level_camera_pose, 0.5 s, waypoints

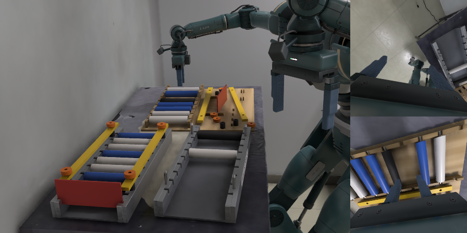R -5 488 1748, 1 100 0, 17 0 99, 42. L 218 281 741, 1 100 0, -52 0 85, 110. Base. Camera 590, -2 35 94, 100 6 0
R499622687501600500517500599042 L555570435501600500448500585110 B500500500

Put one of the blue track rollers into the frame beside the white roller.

R495629701501600500515499599042
